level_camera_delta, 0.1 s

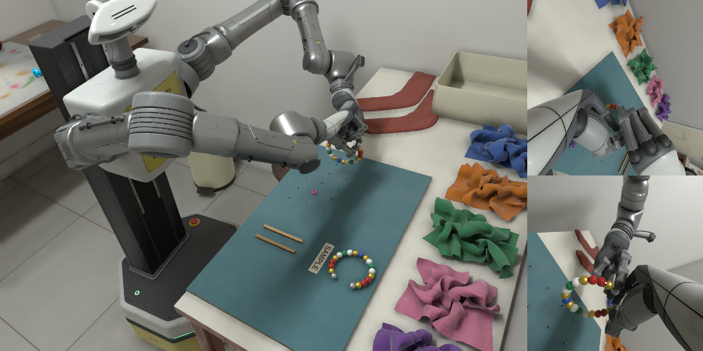R 174 666 865, 65 76 -4, 47 -37 80, 1, tips 18 38 122, 19 64 124, 7 47 79, -11 43 70. L 136 648 890, -45 7 -89, -55 -81 21, 1, tips 17 -38 134, 17 -63 135, 7 -49 68, -11 -47 60. Camera 786, -7 65 76, 99 11 0

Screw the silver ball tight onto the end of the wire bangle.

R499500501521526499499t500507497i501493497m500500497r500500497 L500500501500500500499t507485495i503517493m500500500r500500500
